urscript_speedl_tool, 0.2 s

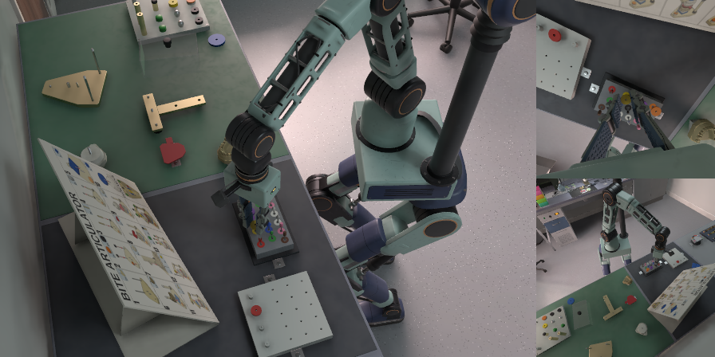R -44 1067 674, -1 100 0, -85 0 53, 20. Base. Camera 1138, -1 80 60, 100 1 0

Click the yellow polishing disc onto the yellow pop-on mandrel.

speedl(in_tool([0.000, 0.000, 0.027, 0.00, 0.00, 0.00]), a=5)
rq_move(232)
set_base([0.000, 0.000, 0.00])
